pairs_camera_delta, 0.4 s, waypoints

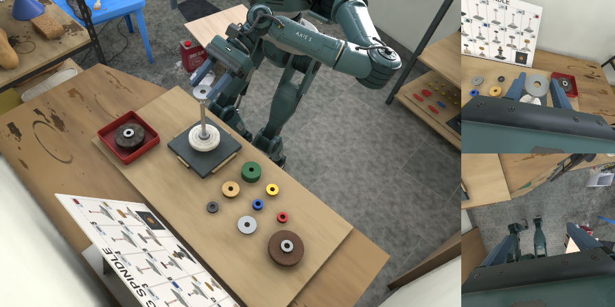R -213 -476 1038, -3 56 83, -75 -56 35, 110. L -65 -156 823, -64 76 6, -69 -61 39, 49. Base. Camera 857, 3 -56 -83

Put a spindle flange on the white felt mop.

R: position x=+1 y=+0 z=+0 | L: position x=-4 y=+4 z=+12 rotation rx=+0.0 ry=-0.1 rz=+0.2 grip=-9 | base forward=+0 left=+0 turn_left=+0.0
